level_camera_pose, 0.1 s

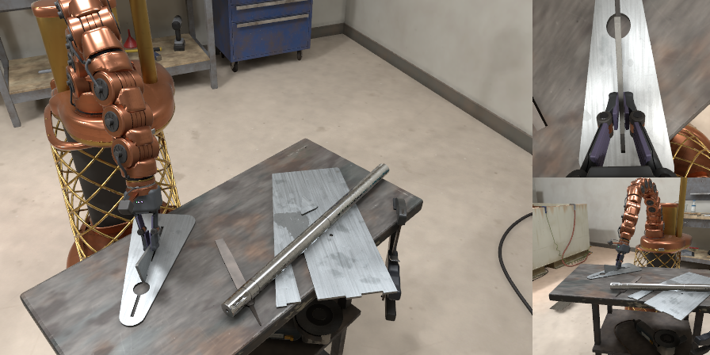R -269 788 784, 9 92 -39, -99 12 6, 6. Camera 1612, 0 60 80, 100 0 0
R433697446509592461401512506006

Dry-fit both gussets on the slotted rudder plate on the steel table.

R433697446505592461400508506000
